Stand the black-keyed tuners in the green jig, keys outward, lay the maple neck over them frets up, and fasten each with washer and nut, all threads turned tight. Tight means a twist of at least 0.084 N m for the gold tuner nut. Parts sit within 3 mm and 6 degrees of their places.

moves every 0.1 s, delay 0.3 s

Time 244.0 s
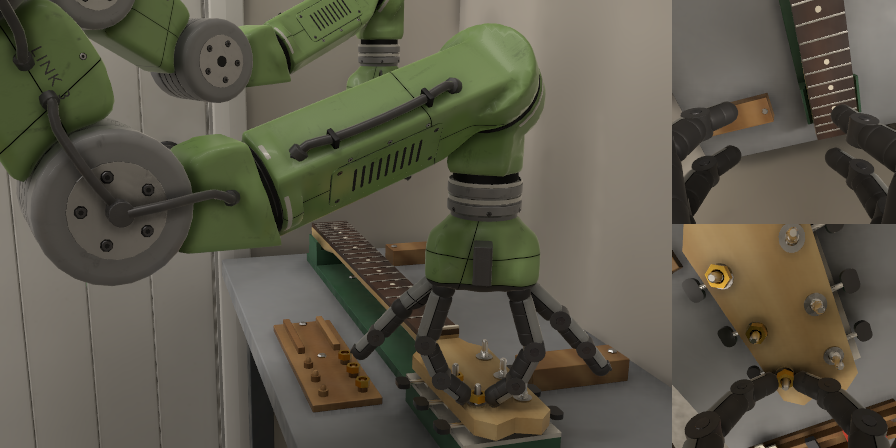C514 R530575409500600500599500483126t518396628i518603628m482514644r482488644e462527374 L514552541500600500400500503066t519541646i518459646m482459646r482541646e459511491

Rm500507502r500496501
Rm500504502r500498501
Rm500501501
Rm500498501
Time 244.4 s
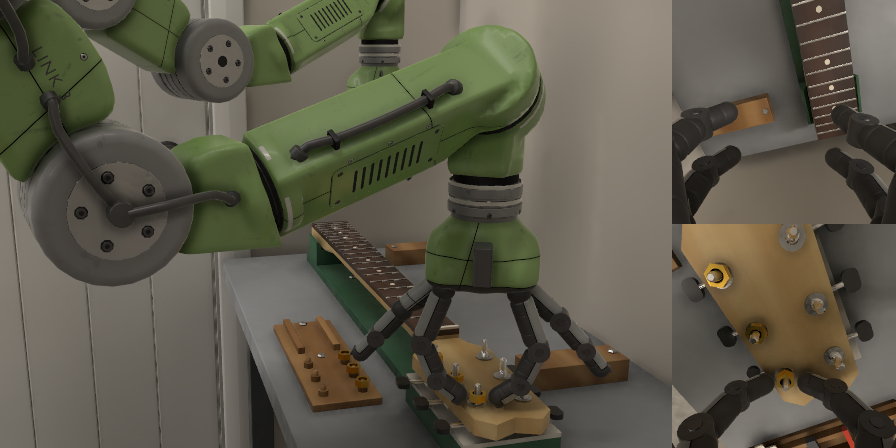C514 R530575409500600499599500483126t518397628i518603628m482519644r482484643e462527374 L514552541500600500400500503066t519541646i518459646m482459646r482541646e459511491

Rm500497501
Rm500496501
Rm500496500
Rm500496499
R498501499501498501500
R497498499501488501500m500499499
R496495499500476500500m500501499
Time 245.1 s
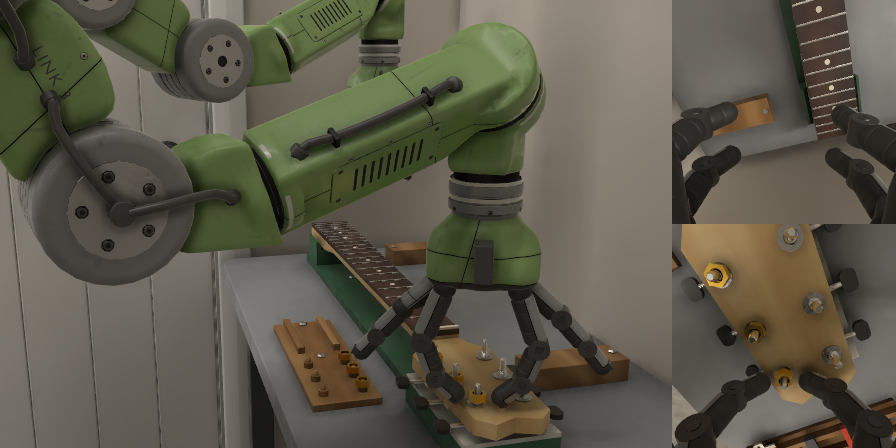C514 R530575409501600499599499483126t518396628i518603628m482518645r482481644e462527374 L514552541500600500400500503066t519541646i518459646m482459646r482541646e459511491

R494495499500462500500m500502501r500500501
R493498498500450500500r500501501e494493497
R492499496500446500500m500500501
R492499494500445500500m500500501r500501501
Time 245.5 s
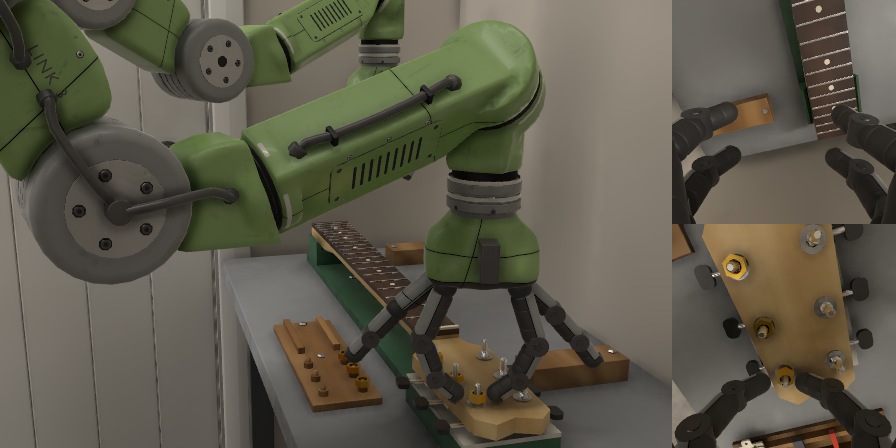C514 R529574409500600500600500502126t518396628i518603628m482516644r482481644e461527374 L514552541500600500400500503066t519541646i518459646m482459646r482541646e459511491

R494500493500445500500m500500501
R496500492500445500500r500500501
R498499492500445500500
R498500492500445500500
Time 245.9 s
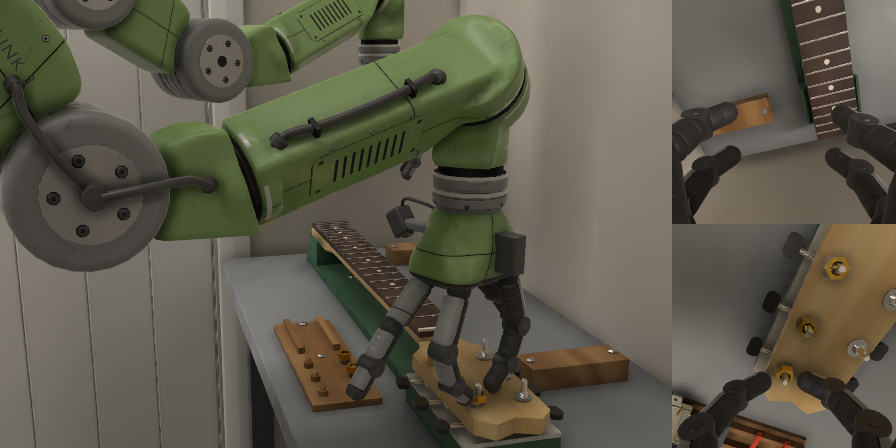C514 R526574407500600500569500573126t518396628i518603628m482517645r482482646e458524373 L514552541500600500400500503066t519541646i518459646m482459646r482541646e459511491

R500500491500444500500
R502499491500444500500
R503500492500445500500e502490500
R505500493500445500500
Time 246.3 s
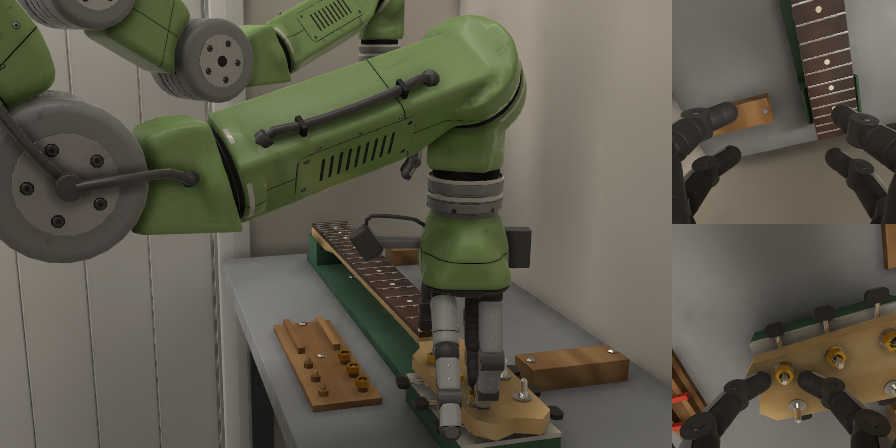C514 R525574404500600500492500600126t518396628i518603628m482518646r482482646e456522371 L514552541500600500400500503066t519541646i518459646m482459646r482541646e459511491

R506499495500444500500
R507499496500444500500
R507499498500445500500
R507499500500445499500
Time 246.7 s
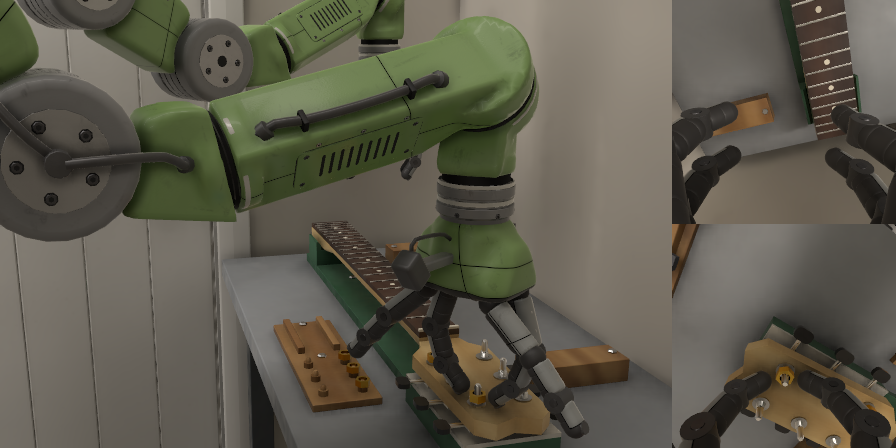C514 R527574401500600500420500559126t518396628i518603628m482518646r482482646e456519371 L514552541500600500400500503066t519541646i518459646m482459646r482541646e459511491

R507500501500445499500
R506500502500445500500
R505499504500445500500
R504499506501444500500
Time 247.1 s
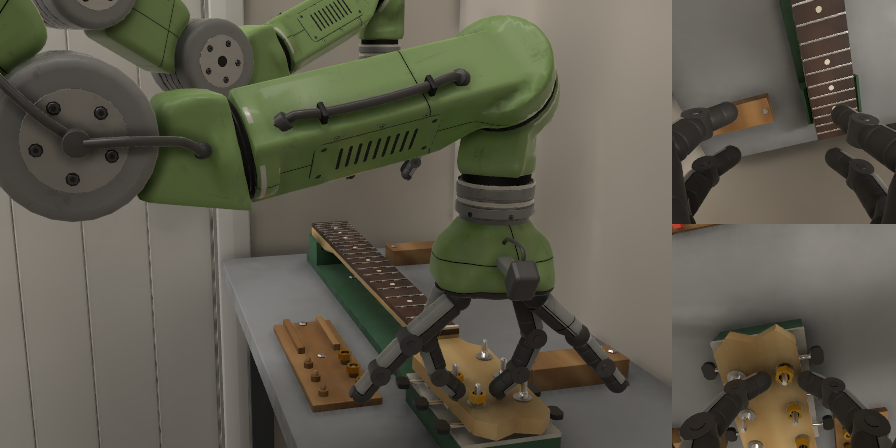C514 R530574400500600500402500479126t518396628i518603628m482518646r482482646e458516372 L514552541500600500400500503066t519541646i518459646m482459646r482541646e459511491

R503499506501445500500
R502499506500445499500
R499500507500444499500
R498500507501448500500
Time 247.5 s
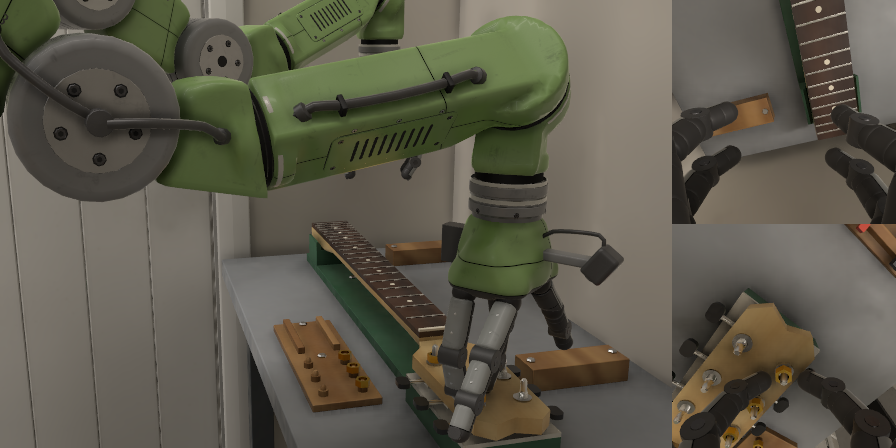C514 R533574402499600500451499413126t518396628i518603628m482518646r482482646e462514373 L514552541500600500400500503066t519541646i518459646m482459646r482541646e459511491

R498501504501469500500
R499503500500490500500
R500503499
hold
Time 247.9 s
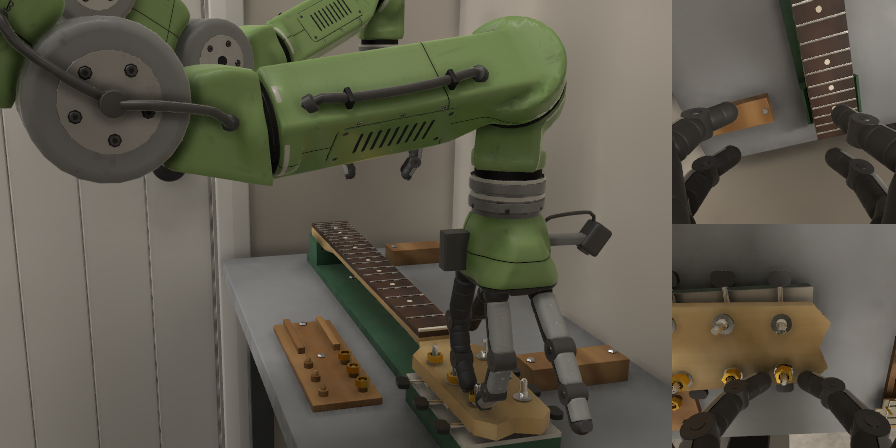C514 R533574405500600500523500403126t518396628i518603628m482518646r482482646e463511374 L514552541500600500400500503066t519541646i518459646m482459646r482541646e459511491

R499500499
Rr500499501
Rm500497501
Rm500492497r500501500
Rm500492497r500508497
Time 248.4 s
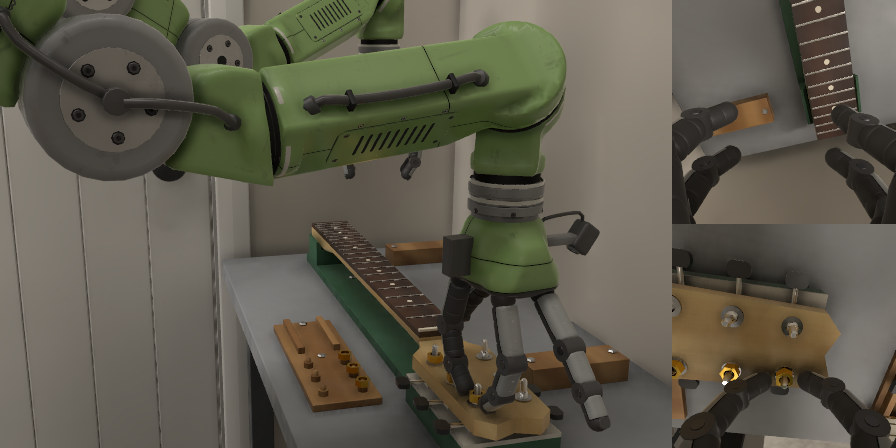C514 R533575406500600500540500408126t518396628i518603628m482518646r482482646e463511374 L514552541500600500400500503066t519541646i518459646m482459646r482541646e459511491

Rm500492497
Rm500492497
hold
hold
hold
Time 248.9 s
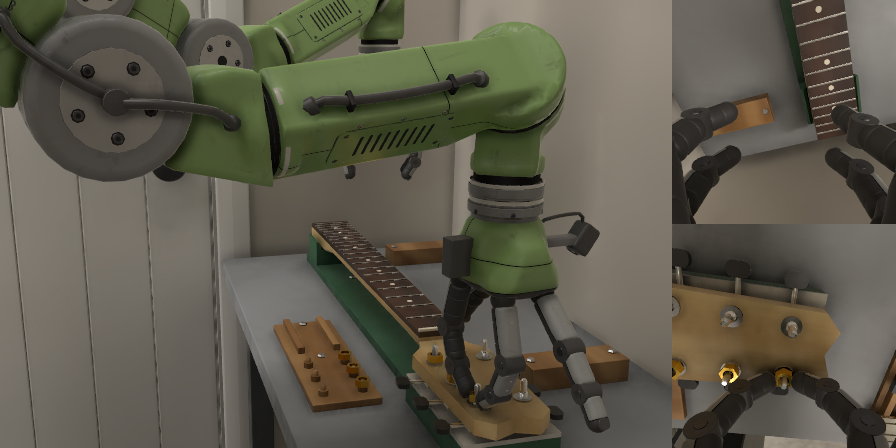C514 R533575406500600500540500408126t518396628i518603628m482513645r482486645e463511374 L514552541500600500400500503066t519541646i518459646m482459646r482541646e459511491

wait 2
R500499498500508500500
R500499497500518500500
R500500495500529500500
R499500493500539500500
R498499492500548500500e497502498
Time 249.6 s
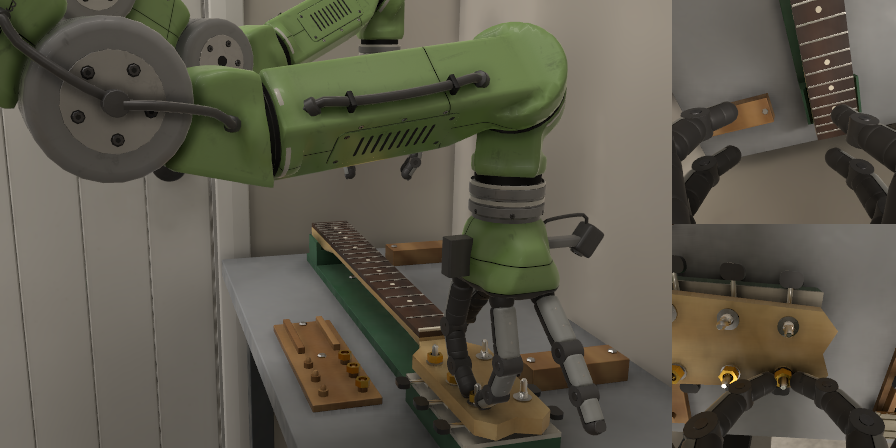C514 R533575406500600500535500406126t518396628i518603628m482512645r482486645e463511374 L514552541500600500400500503066t519541646i518459646m482459646r482541646e459511491

R497499492500554500500
R496499492500557500500
R494499493500557500500
R493500495499557500500
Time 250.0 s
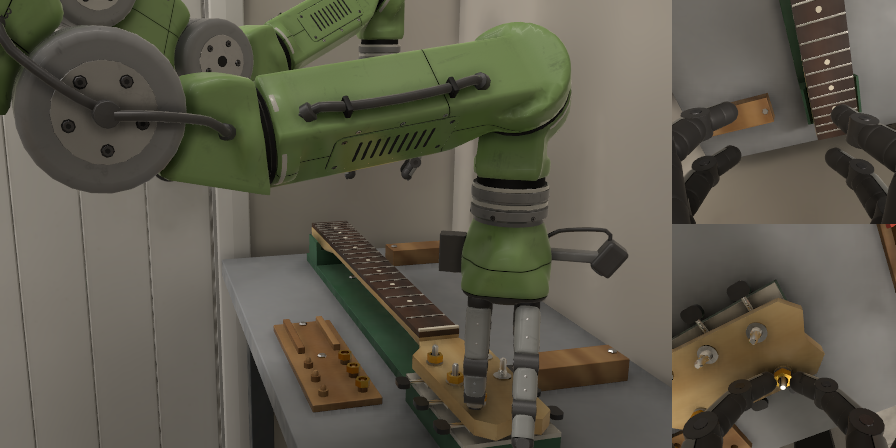C514 R533575403499600500469500405126t518396628i518603628m482512645r482486645e462513374 L514552541500600500400500503066t519541646i518459646m482459646r482541646e459511491

R492500496499557500500
R491499498500556500500
R491499499500557500500
R492500501500557500500
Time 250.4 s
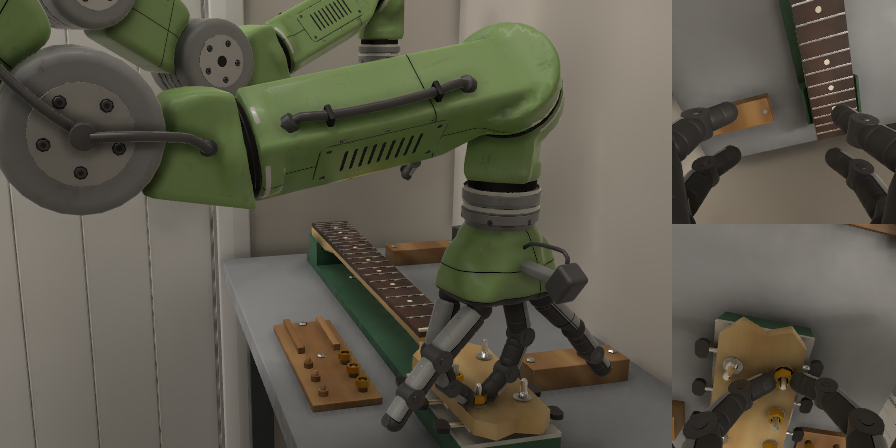C514 R531575400500600500407500463126t518396628i518603628m482512644r482486645e459516372 L514552541500600500400500503066t519541646i518459646m482459646r482541646e459511491

R492500503500557500500
R493499504500557500500
R494499505500558500500
R496500506500557500500
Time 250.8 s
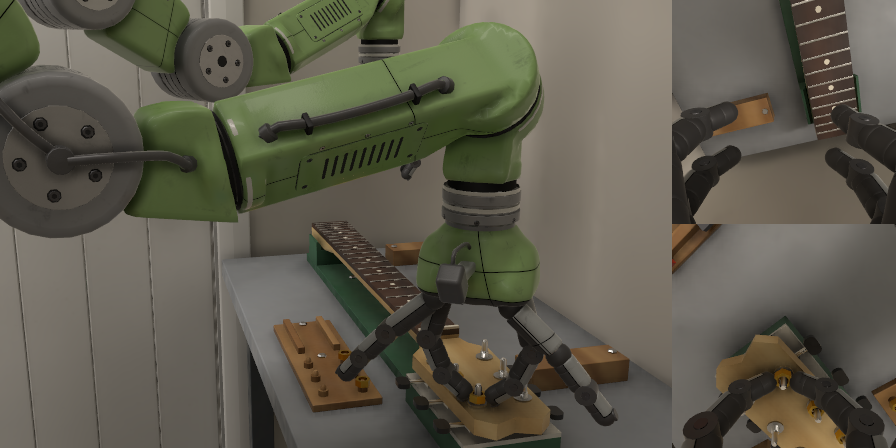C514 R527575401500600500412500547126t518396628i518603628m482512644r482486645e456519371 L514552541500600500400500503066t519541646i518459646m482459646r482541646e459511491

R497500507501557500500
R499500507501557500500
R501500506500556501500
R503499506500556500500
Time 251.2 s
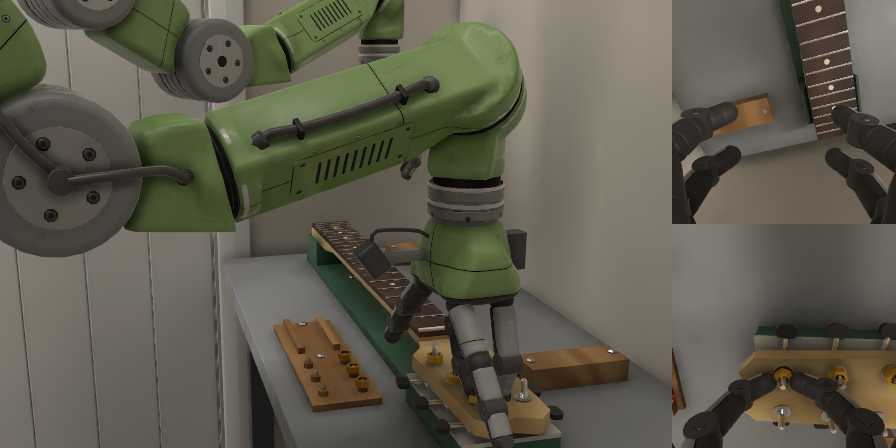C514 R525575404501600500480500598126t518396628i518603628m482512645r482486645e455522371 L514552541500600500400500503066t519541646i518459646m482459646r482541646e459511491

R504499506500557500500
R505499504501558500500
R506499503501557500500
R507500501500557500500
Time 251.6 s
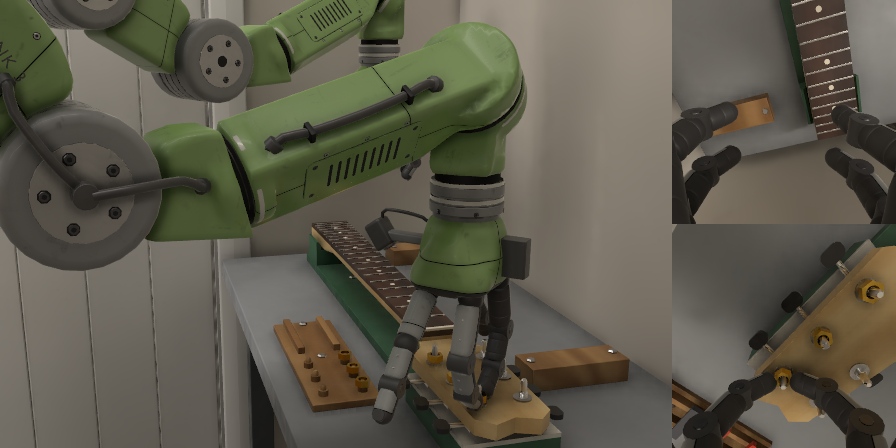C514 R526575407500600499561500579126t518396628i518603628m482512645r482486645e457524372 L514552541500600500400500503066t519541646i518459646m482459646r482541646e459511491

R506499500500553500500
R503499499500533500500
R500500499500512500500
hold
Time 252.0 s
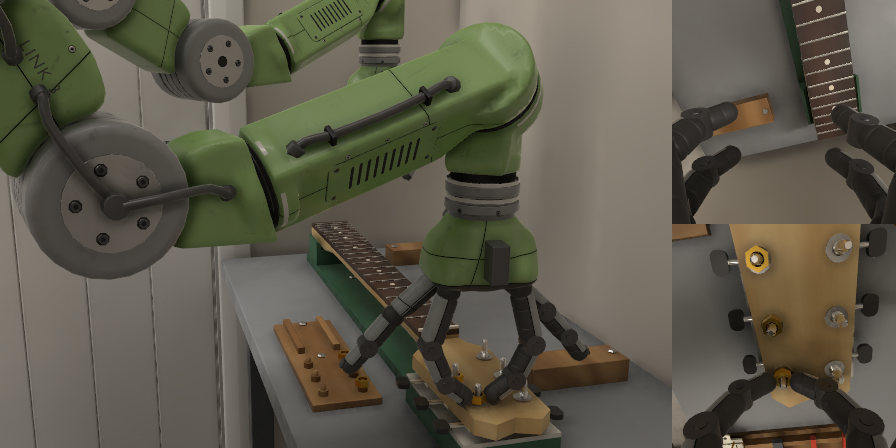C514 R529575409500600500600500505126t518396628i518603628m482512645r482486645e461526374 L514552541500600500400500503066t519541646i518459646m482459646r482541646e458511491

hold
Rm500503499r500496499
hold
R499499499m500503499
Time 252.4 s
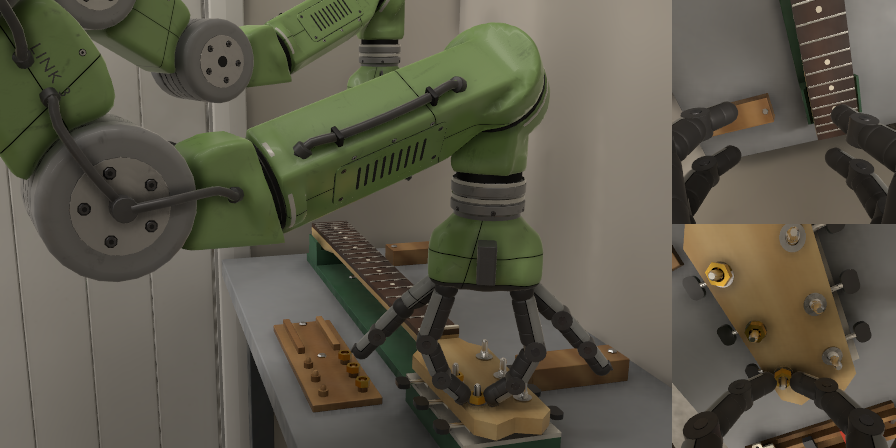C514 R530575409500600500599500485126t518396628i518603628m482512645r482486645e462527375 L514552541500600500400500503066t519541646i518459646m482459646r482541646e458511491

Rm500504499r500496500
Rm500505501r500498501
Rm500503502
Rm500500501r500502501
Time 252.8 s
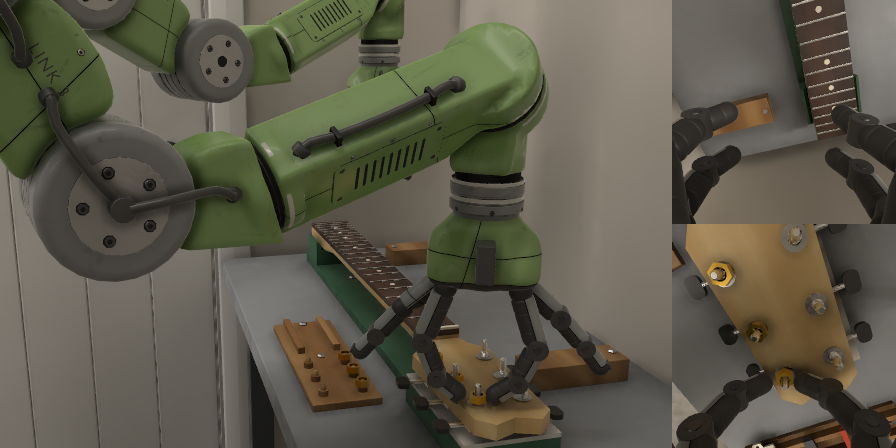C514 R530575409500600500599500485126t518396628i518603628m482515644r482483644e462527375 L514552541500600500400500503066t519541646i518459646m482459646r482541646e458511491

Rm500498501r500502501
Rm500499501
Rr500500501
Rm500501501
Rm500501501
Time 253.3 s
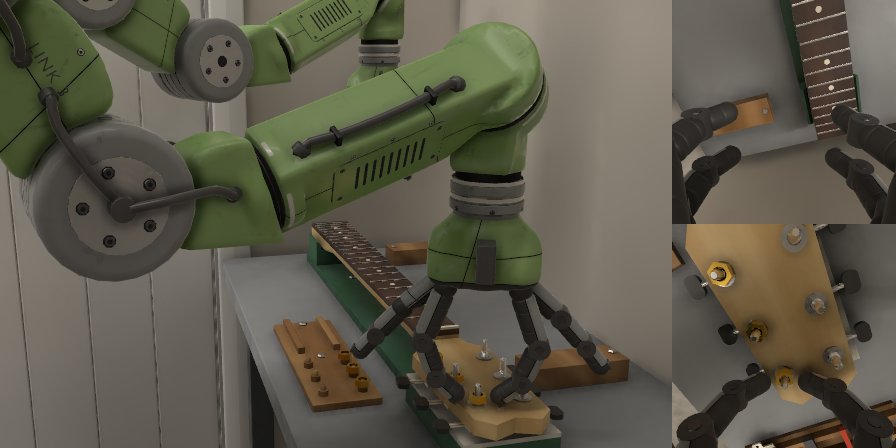C514 R530575409500600500599500485126t518396628i518603628m482517645r482482645e462527375 L514552541500600500400500503066t519541646i518459646m482459646r482541646e459511491

R499500499500498500500r500499501
R497498499500488500500m500500501
R495496499500476500500
R494497498500461500500
R492499497500450500500
R492500496501445500500r500501500e492493496
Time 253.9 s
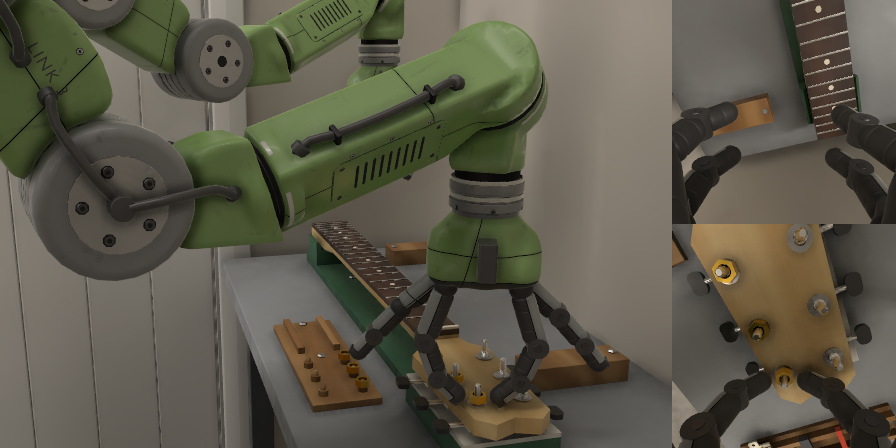C514 R529574409500600500600500493126t518396628i518603628m482518646r482482647e462526374 L514552541500600500400500503066t519541646i518459646m482459646r482541646e459511491

R493500495501444500500
R494499493500445500500
R495500492500445500500
R497500491500444500500
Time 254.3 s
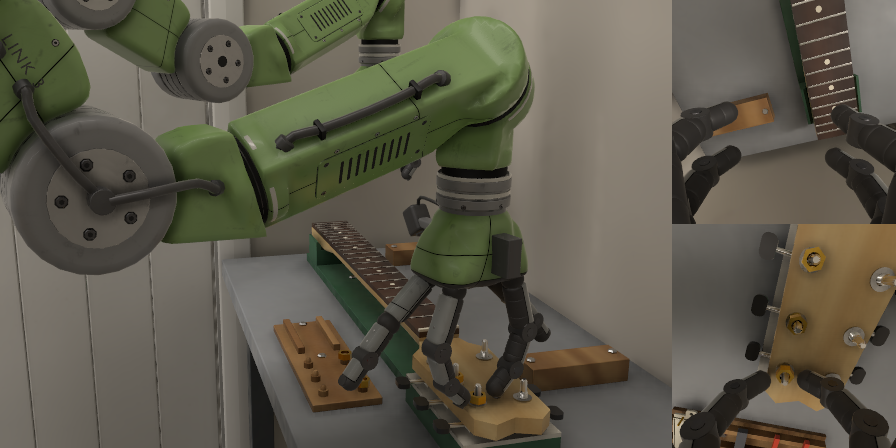C514 R527574408500600500581500559126t518396628i518603628m482518647r482482647e459525373 L514552541500600500400500503066t519541646i518459646m482459646r482541646e459511491

R499499491500444500500
R501499491500444500500
R502500492500444500500
R504500492500444500500
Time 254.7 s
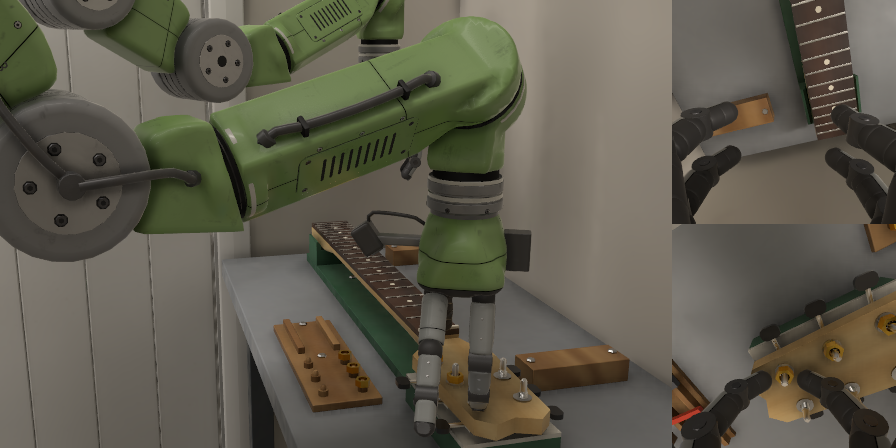C514 R525574405500600500519500598126t518396628i518603628m482518647r482482647e456522371 L514552541500600500400500503066t519541646i518459646m482459646r482541646e459511491

R505500493500444500500
R506499495500445499500e503490501
R506499497500445499500
R507499498500444500500
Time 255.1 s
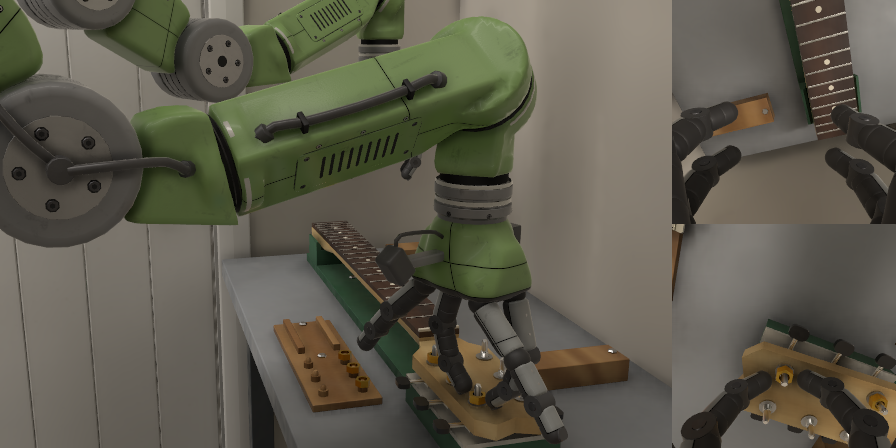C514 R526574401499600500430500572126t518396628i518603628m482518647r482482647e456520371 L514552541500600500400500503066t519541646i518459646m482459646r482541646e459511491

R507500499500444500500
R507500501500444500500
R506499503500444500500
R505499505501445500500
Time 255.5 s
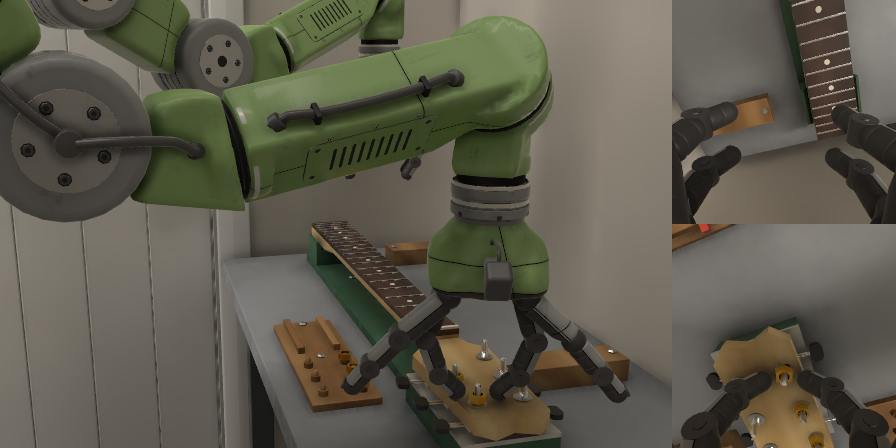C514 R529574400500600500400500495126t518396628i518603628m482518647r482482647e458516372 L514552541500600500400500503066t519541646i518459646m482459646r482541646e459511491

R504499506501444499500
R503499507500444499500
R501499507500444500500
R499500507501444500500
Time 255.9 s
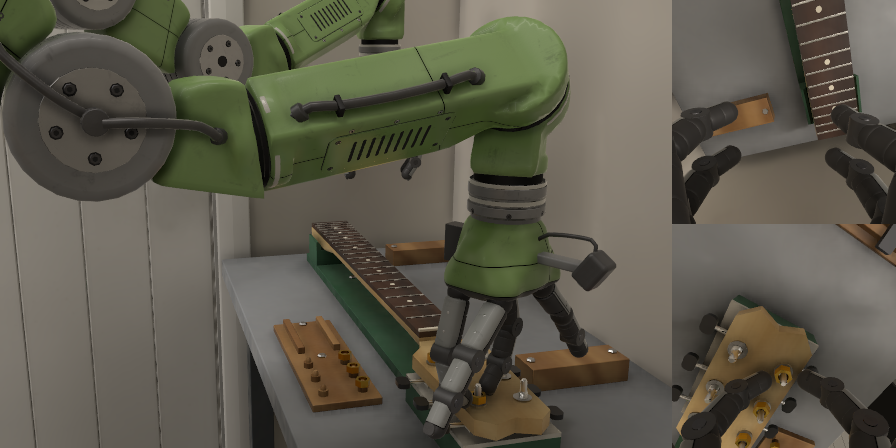C514 R532574402499600500438499422126t518396628i518603628m482518647r482482647e461513373 L514552541500600500400500503066t519541646i518459646m482459646r482541646e459511491

R498500507501449500500
R498501504500468500500
R498503500500489500500
hold
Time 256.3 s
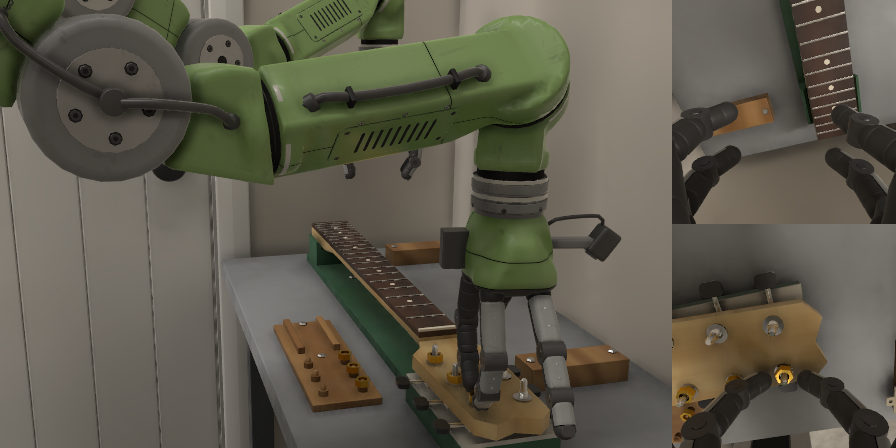C514 R533574405499600500518500402126t518396628i518603628m482518647r482482647e463511374 L514552541500600500400500503066t519541646i518459646m482459646r482541646e459511491

R499501498
Rm500501500
Rr500499499
Rm500496501r500504501
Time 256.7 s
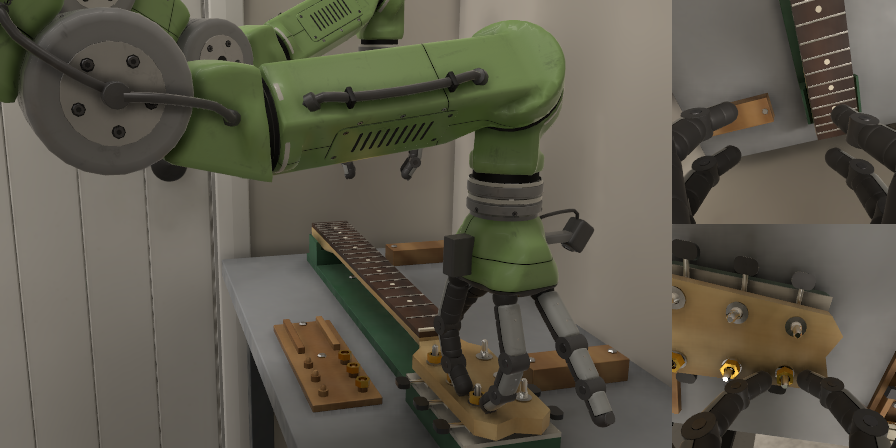C514 R533575406500600500546500411126t518396628i518603628m482517647r482482647e463510374 L514552541500600500400500503066t519541646i518459646m482459646r482541646e459511491

Rm500492497r500508497
R499501499
hold
Rm500497499
Rr500503499
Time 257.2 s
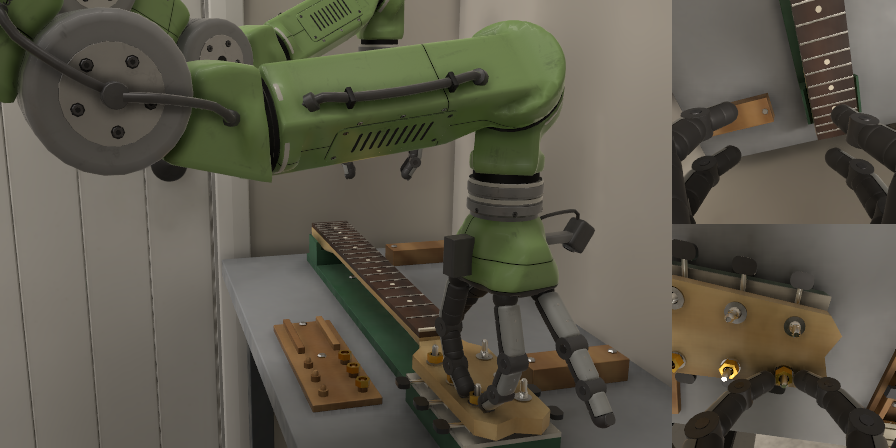C514 R533575406500600500545500411126t518396628i518603628m482515647r482485647e463510374 L514552541500600500400500503066t519541646i518459646m482459646r482541646e459511491

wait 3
Rr500504499
hold
hold
R500499498500508500500
R500500497500517500500
R501500495500528500500
R500500494500537500500
R499500492500546499500
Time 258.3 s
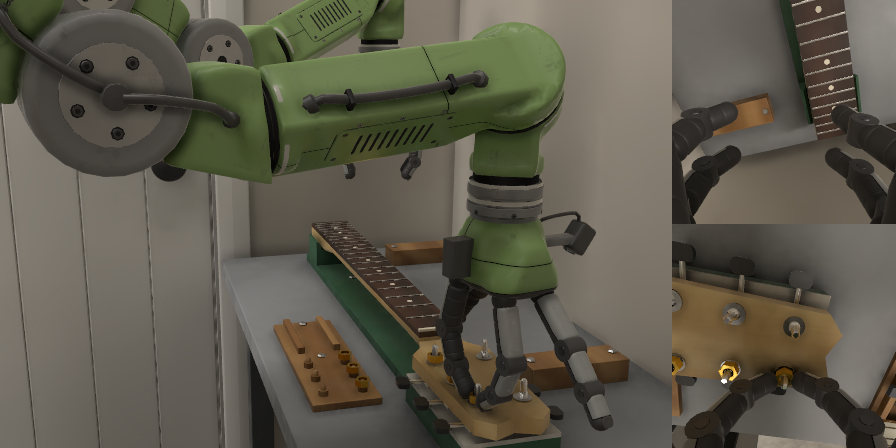C514 R533575406500600500541500409126t518396628i518603628m482513645r482487645e463510374 L514552541500600500400500503066t519541646i518459646m482459646r482541646e459511491

R498500491500552499500
R496500492500554500500
R495500493500554500500e496502498
R494500494500554500500
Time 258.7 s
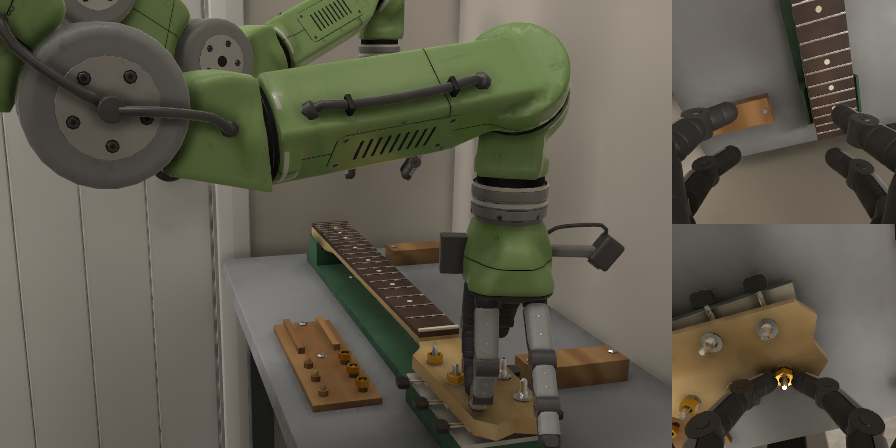C514 R533575404500600500487500401126t518396628i518603628m482513645r482487645e462513374 L514552541500600500400500503066t519541646i518459646m482459646r482541646e459511491

R493500495500554500500
R492500496500554500500
R491500498500554500500
R491500500500555500500
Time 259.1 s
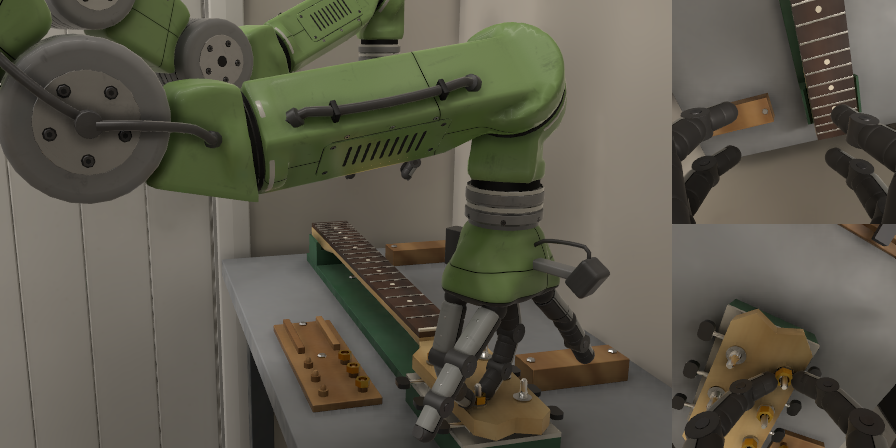C514 R531575401500600500418500442126t518396628i518603628m482513645r482487645e460514372 L514552541500600500400500503066t519541646i518459646m482459646r482541646e459511491

R491500501500555501500
R492500503500554501500
R493500504500554500500
R495500505500554500500
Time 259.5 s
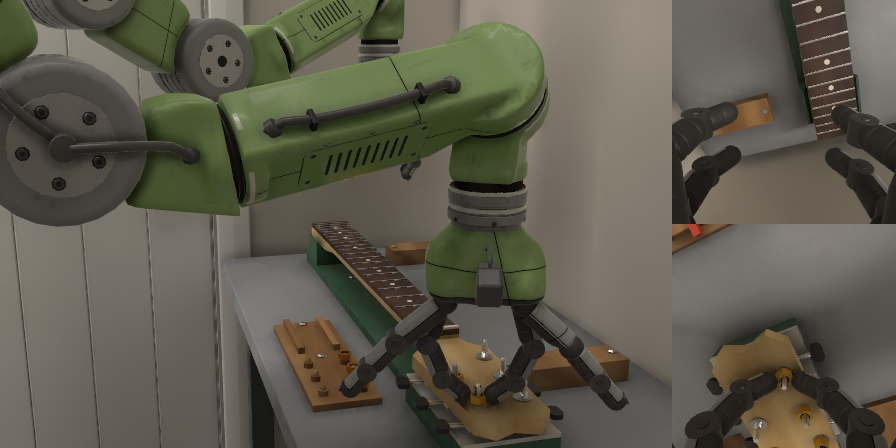C514 R528575400501600500402500522126t518396628i518603628m482513645r482487645e456517371 L514552541500600500400500503066t519541646i518459646m482459646r482541646e459511491

R496500506500555500500
R497500507500555500500
R499500507500554500500
R501500507500554500500
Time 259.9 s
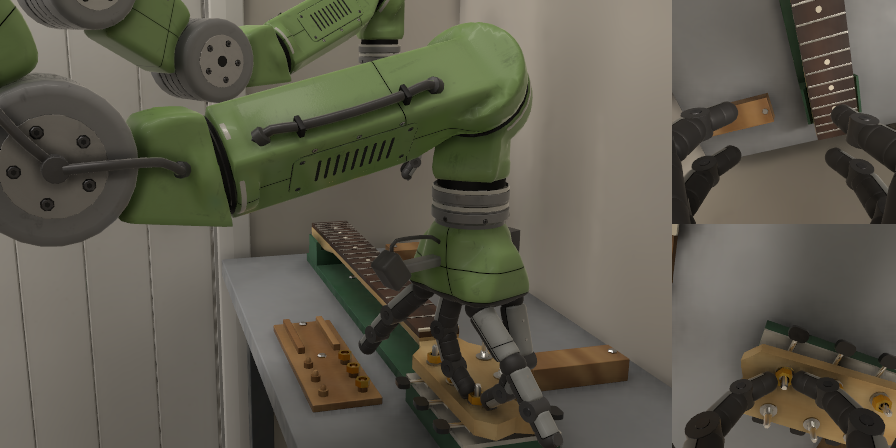C514 R525575402500600500450500586126t518396628i518603628m482513645r482487645e455520371 L514552541500600500400500503066t519541646i518459646m482459646r482541646e459511491

R502500506501554500500
R503500505501554500500
R504500505500555500500
R506500503500555500500
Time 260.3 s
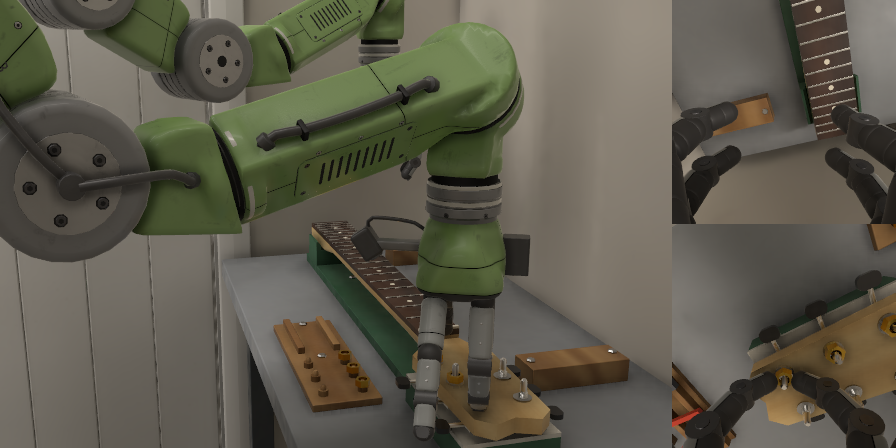C514 R525575406500600499530500595126t518396628i518603628m482513645r482487645e456523372 L514552541500600500400500503066t519541646i518459646m482459646r482541646e459511491

R507500502501554500500
R507500500501554500500
R506500499500550500500
R504500499500531500500
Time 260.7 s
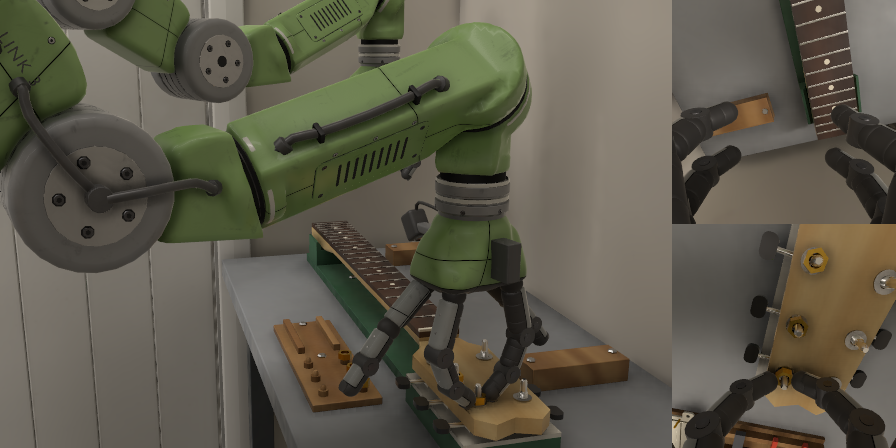C514 R527575408500600499591500542126t518396628i518603628m482513645r482487645e460525373 L514552541500600500400500503066t519541646i518459646m482459646r482541646e459511491

R501500499500511500500
hold
hold
Rm500504500r500496500
